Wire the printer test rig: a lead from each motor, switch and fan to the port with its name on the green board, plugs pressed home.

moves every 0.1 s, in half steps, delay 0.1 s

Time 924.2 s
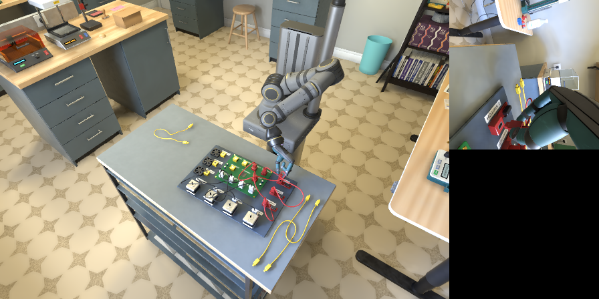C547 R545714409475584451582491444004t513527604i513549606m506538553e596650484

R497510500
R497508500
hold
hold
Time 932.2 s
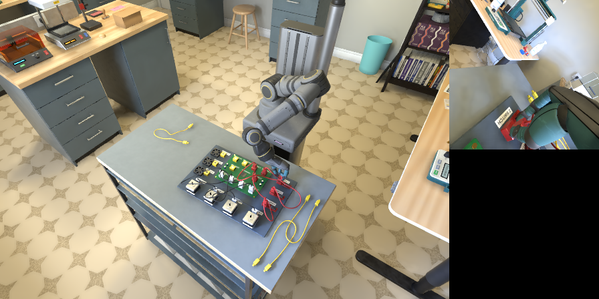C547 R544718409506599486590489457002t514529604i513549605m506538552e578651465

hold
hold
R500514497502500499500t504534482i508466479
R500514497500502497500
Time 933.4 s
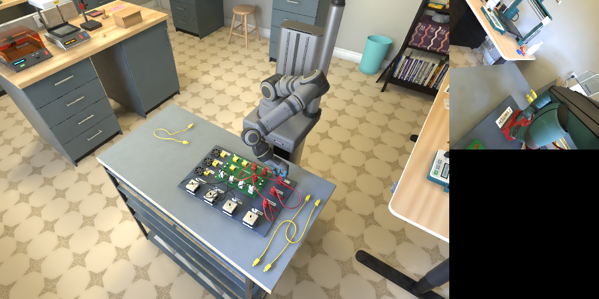C547 R544719409508599485588486455002t514529604i513548605m506538552e577650465

R503510495506508508500
R503506495507512509500
R502506493507514509500
R501506494505510506500
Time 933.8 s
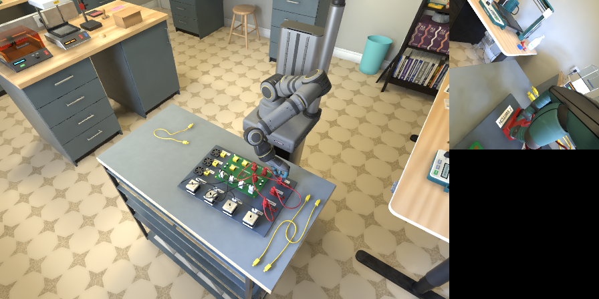C547 R545719408503599488586491450002t514528604i513548605m506538552e579651466

hold
hold
Ri507467480
R500506497
hold
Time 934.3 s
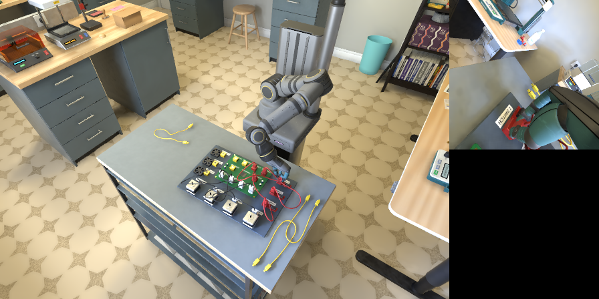C547 R545719408501599490585494447002t514528604i513548605m506538552e581651467

hold
R499500498
hold
hold
hold
R497500500
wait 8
Rt502526488i505475486m499500502
Rt500507497i501494496m500497504
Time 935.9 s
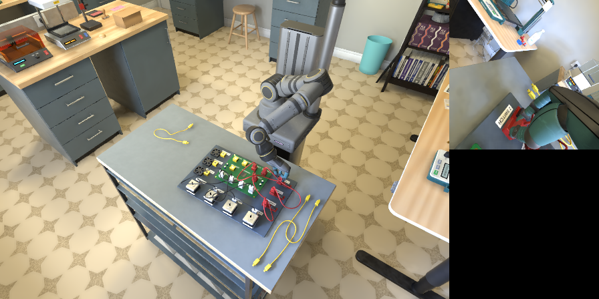C547 R545719408501599490585494447003t514528604i514548606m506538553e581651467

Rt499491500i500511500m500499506
Rt499489500i499514500m500499508
Rt498488500i499515500m499500507
Rt499492500i499508500m499500506
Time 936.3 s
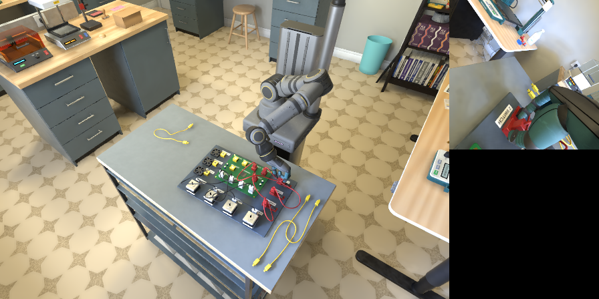C547 R544719408501599490585494447016t513519604i513560605m505536560e581651467

R498500501t500497500i500502500m499501505
Rm500501504
R500500497t500501500i500498500
R502498496
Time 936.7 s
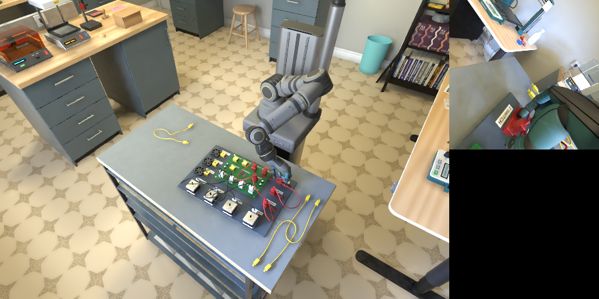C547 R544719408501599490585494447021t513516604i513563605m505536564e581650467

R500486497
R498468501m500501501
R499442506
R497422510m500500499
